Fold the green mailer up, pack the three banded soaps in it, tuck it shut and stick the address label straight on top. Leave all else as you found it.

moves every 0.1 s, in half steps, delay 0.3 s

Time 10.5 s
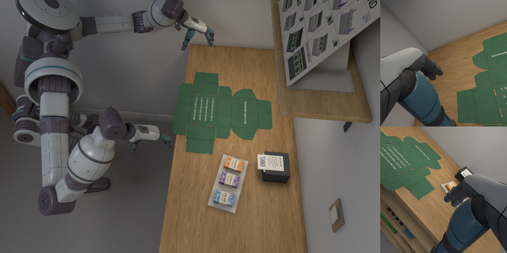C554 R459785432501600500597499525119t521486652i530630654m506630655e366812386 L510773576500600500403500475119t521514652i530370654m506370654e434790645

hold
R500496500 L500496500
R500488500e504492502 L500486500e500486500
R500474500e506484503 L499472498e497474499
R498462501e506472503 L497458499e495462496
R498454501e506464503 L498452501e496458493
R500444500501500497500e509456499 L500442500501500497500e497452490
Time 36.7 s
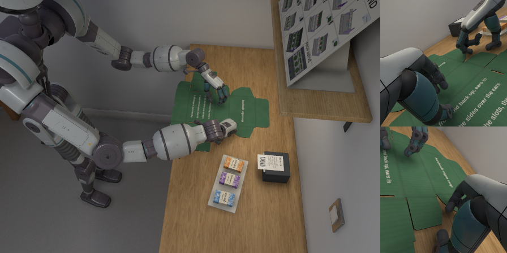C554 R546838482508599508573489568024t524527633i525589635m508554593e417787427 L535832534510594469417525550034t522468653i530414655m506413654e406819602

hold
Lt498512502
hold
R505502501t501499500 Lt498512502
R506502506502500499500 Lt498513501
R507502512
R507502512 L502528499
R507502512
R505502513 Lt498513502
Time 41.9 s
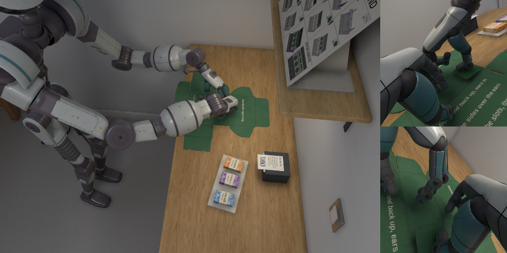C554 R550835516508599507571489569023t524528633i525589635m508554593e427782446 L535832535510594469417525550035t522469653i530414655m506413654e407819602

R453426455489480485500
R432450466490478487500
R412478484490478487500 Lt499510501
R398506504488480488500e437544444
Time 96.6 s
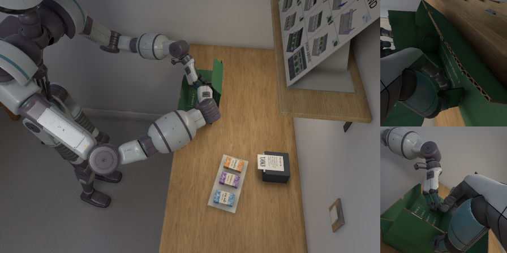C554 R516796500503594534505466594056t522521653i530598654m506598654e420771410 L524828556577564495507500600000t519454652i537436653m505438653e387812630

hold
hold
Rt500499500
hold
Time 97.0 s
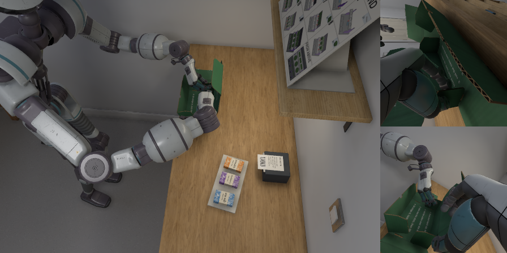C554 R517789487503594535514465593057t521520653i530598654m506598654e416767400 L524828556577564495507500600000t519454652i537436653m505438653e387813630

Rt500496500i499505501m500494498
Rt500487501i497515502m500479487
Rt500476501i494521501m501463465
Rt501476499i494525497m502466449
Rt500481497i495517496m502482458
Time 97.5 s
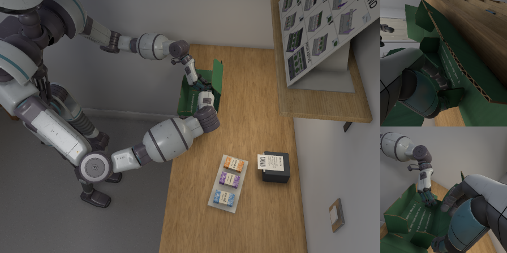C554 R517789487502594535514465593059t521518653i529599655m506597654e416767400 L524828556577564495507500600000t519454652i537436653m505438653e387813630

Rm501494476
Rm501498490
hold
hold
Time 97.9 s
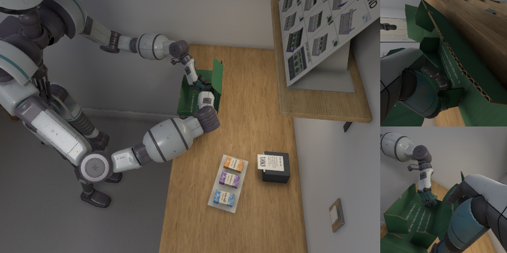C554 R517789487502594535514465593079t522491653i523627654m508556603e416767400 L524828556577564495507500600000t519454652i537436653m505438653e387813630

R486508480500516504500t501500500i500492502 L508530498
R468512461499532505500t501504501i500488502 L508532498
R457516446499540505500t500507501i500487501
R459512450499540505500t500510501i500489500
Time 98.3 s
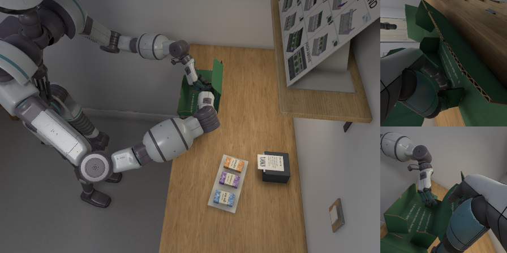C554 R517789487502594535513465593085t521486652i522629653m509554593e416767400 L524828556577564495507500600000t519454652i537436653m505438653e387813630

R461514453500538507500t500510500i500490500e422498430
R463512457500538507500t500510500i500490500
R463514457499538505500t500510500i500489500
R465516460500540504500t500511500i500494500
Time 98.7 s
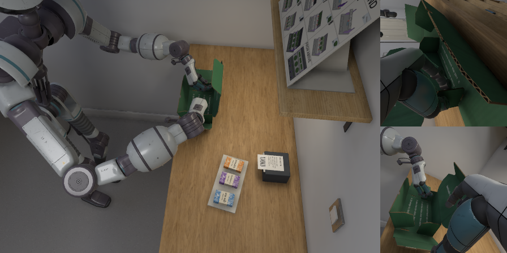C554 R509791478507594532538468587070t522494653i522614654m509554593e401770385 L524828556577563495507500600000t519454652i537436653m505438653e387813630

R470522469500540504500t500511500i500494500 L506530499
R476524479502538503500t500511500i500495500
R480528486502538503500t500502500
R483528487502540503500t500508500i501488500m500500497
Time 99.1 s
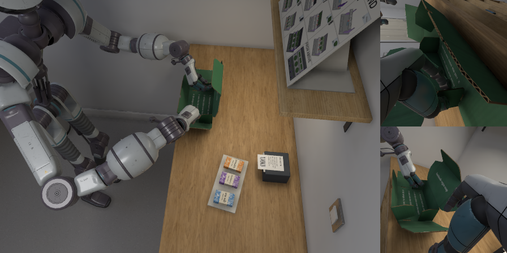C554 R500793469512595529562470573051t522507653i522602654m509554593e386768373 L524828556577563495507500600000t519454652i537436653m504438653e387812630

R483530487502540503500t500501500i499500500m499500500
R483530487502540503500t499500500i500502500
R483532491502540503500t500501500m500500502
R486530496501540502500i500502500
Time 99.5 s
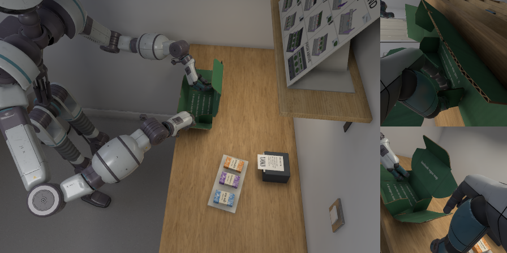C554 R495798465518595526581471552039t522515653i522595654m509554592e375771368 L524828556577564495507500600000t519454652i537436653m504437653e387812630

R490536506501540502500t500502500
R494538513504540502500
R495542519504540502500
R495540524504540500500e493568555
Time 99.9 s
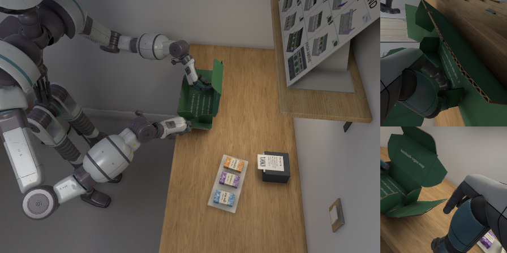C554 R491804462523595522592472526037t521518653i522597654m509554593e367779370 L524828556577564495507500600000t519454652i537436653m504437653e387812630

R497542527504540500500
R498542529504536500500
R499536542501526497500
R501532557497516490500
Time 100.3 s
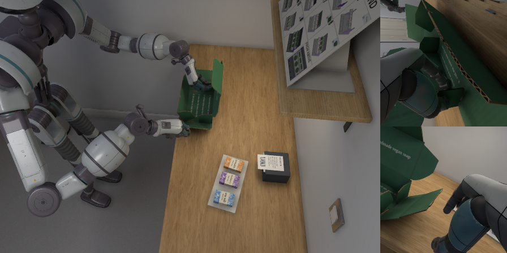C554 R489810465527594519596472501037t521519653i522597654m509554593e364793380 L524828556577564495507500600000t519454652i537436653m504437653e387812630

R500522572495506484500e496548560
R498514580496500477500e491544556
R500504579499504470500e483548566
R499504577502510468500e472558579
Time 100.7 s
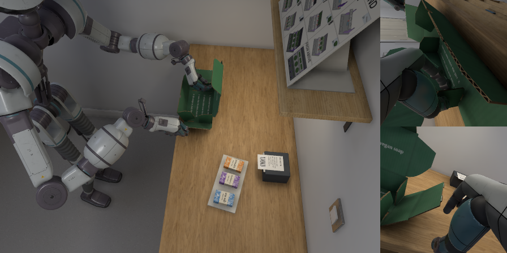C554 R488817473535593514592469478037t521519653i522597654m509554593e363806393 L524828556577564495507500600000t519454652i537436653m504437653e387812630

R500498572505514469500e468558588
R501502566507516473500e469554590
R505502560509516476500e475546589
R507504556511516480500e481538583
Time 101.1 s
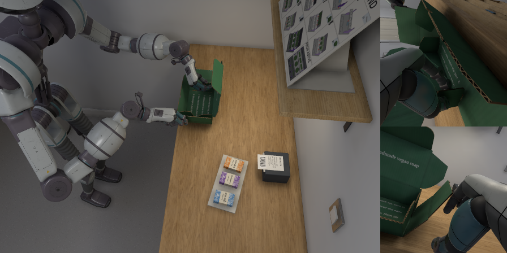C554 R487817489552584512584451475037t521519653i521597654m509554593e360816406 L524828556577564495507500600000t519454652i537436653m504438653e387812630

R514504545508512486500
R523504535505508493500
R529504522502502499500
R532502511498498504500
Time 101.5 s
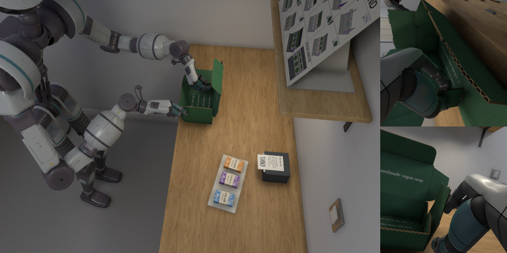C554 R487816501568573510571440462037t521519653i521598654m509554593e355825424 L524828556577564495507500600000t519454652i537436653m504437653e387812630

R534502503497496506500t501500500
R534502503497494506500
R533502504497494506500e534488492
R528502504496496505500i500500501
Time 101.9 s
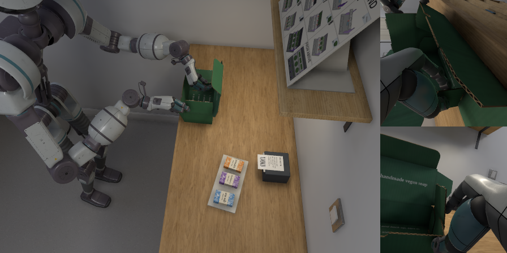C554 R492816506570571509568439460037t521518653i521598654m509554593e358827431 L524828556577564495507500600000t519454652i537436653m504437653e387812630

R520504502498496504500t501501500
R511506503499498503500
Ri500499500
Rt501502500
